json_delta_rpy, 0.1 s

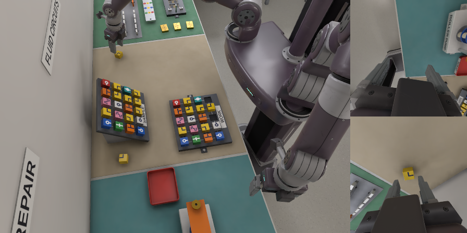R 541 -471 60, 11 -11 -99, 72 69 0, 48. L 266 399 167, -1 -1 -100, 91 -42 0, 94. Base. Camera 572 498 868, -17 -52 -84, -94 34 -2

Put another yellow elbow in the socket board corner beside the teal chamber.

{"right": {"position": {"x": -0.2, "y": 0.6, "z": -10.9}, "grip": 0.47}}
